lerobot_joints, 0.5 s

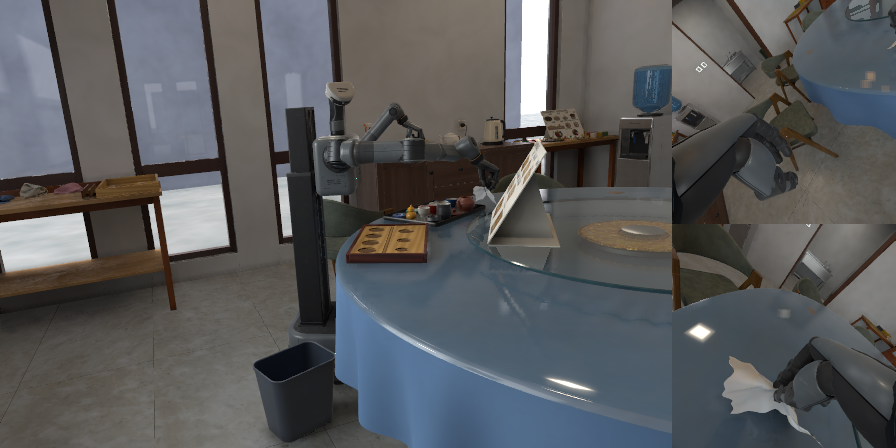R joints 86 33 -81 82 62 -57 55, 691 56 835, 1 0 -100, 93 36 1, 0, tips 16 39 124, 24 51 125, 6 48 125, -13 41 57. L joints -18 68 60 118 80 -100 10, 375 554 1000, -1 0 -100, -99 -11 1, 22, tips 17 -28 123, 25 -66 125, 6 -66 124, -13 -40 67. Torso joints 484. Base. Camera 412 -2116 1212, -18 96 -23, 98 17 -7
{"right_j1.pos": 85.8, "right_j2.pos": 33.3, "right_j3.pos": -80.8, "right_j4.pos": 81.5, "right_j5.pos": 61.6, "right_j6.pos": -56.8, "right_j7.pos": 54.7, "right_grip.pos": 0, "right_thumb_x.pos": 16.0, "right_thumb_y.pos": 39.2, "right_thumb_z.pos": 124.3, "right_index_x.pos": 23.8, "right_index_y.pos": 50.8, "right_index_z.pos": 125.0, "right_middle_x.pos": 5.6, "right_middle_y.pos": 48.5, "right_middle_z.pos": 124.9, "right_ring_x.pos": -13.4, "right_ring_y.pos": 41.4, "right_ring_z.pos": 57.2, "left_j1.pos": -17.7, "left_j2.pos": 67.8, "left_j3.pos": 59.8, "left_j4.pos": 117.8, "left_j5.pos": 80.2, "left_j6.pos": -99.7, "left_j7.pos": 9.8, "left_grip.pos": 23, "left_thumb_x.pos": 17.0, "left_thumb_y.pos": -27.5, "left_thumb_z.pos": 123.5, "left_index_x.pos": 25.2, "left_index_y.pos": -66.0, "left_index_z.pos": 124.7, "left_middle_x.pos": 5.6, "left_middle_y.pos": -66.2, "left_middle_z.pos": 124.4, "left_ring_x.pos": -13.1, "left_ring_y.pos": -40.3, "left_ring_z.pos": 66.6, "t1.pos": 483.8, "forward.pos": 0.0, "left.pos": 0.0, "turn_left.pos": 0.0}

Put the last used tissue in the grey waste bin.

{"right_j1.pos": 91.5, "right_j2.pos": 42.0, "right_j3.pos": -77.6, "right_j4.pos": 98.2, "right_j5.pos": 57.4, "right_j6.pos": -76.4, "right_j7.pos": 80.3, "right_grip.pos": 0, "right_thumb_x.pos": 23.4, "right_thumb_y.pos": 82.8, "right_thumb_z.pos": 99.4, "right_index_x.pos": 21.8, "right_index_y.pos": 28.9, "right_index_z.pos": 113.1, "right_middle_x.pos": 5.6, "right_middle_y.pos": 28.8, "right_middle_z.pos": 111.9, "right_ring_x.pos": -13.3, "right_ring_y.pos": 41.8, "right_ring_z.pos": 56.8, "left_j1.pos": -17.7, "left_j2.pos": 67.8, "left_j3.pos": 59.8, "left_j4.pos": 117.9, "left_j5.pos": 80.1, "left_j6.pos": -99.6, "left_j7.pos": 9.9, "left_grip.pos": 23, "left_thumb_x.pos": 16.9, "left_thumb_y.pos": -27.7, "left_thumb_z.pos": 123.5, "left_index_x.pos": 25.3, "left_index_y.pos": -66.0, "left_index_z.pos": 124.7, "left_middle_x.pos": 5.6, "left_middle_y.pos": -66.6, "left_middle_z.pos": 124.1, "left_ring_x.pos": -13.3, "left_ring_y.pos": -40.2, "left_ring_z.pos": 66.7, "t1.pos": 483.6, "forward.pos": -0.1, "left.pos": 0.0, "turn_left.pos": 0.0}
